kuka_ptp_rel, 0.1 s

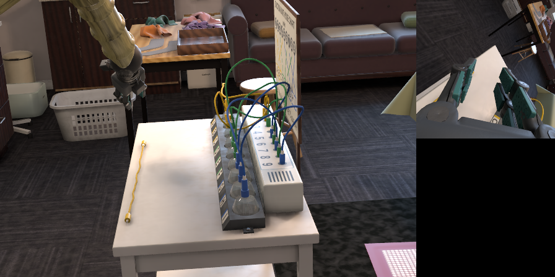R joints 128 28 37 115 20 -11 44, 700 42 990, 17 75 -64, 85 22 49, 44. Torso joints 622. Base. Camera 303 -1841 1515, 30 90 -33, 94 -33 -6

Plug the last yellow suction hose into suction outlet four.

PTP_REL {A1 -2.69, A2 0.70, A3 2.30, A4 -0.60, A5 1.71, A6 0.94, A7 0.82}
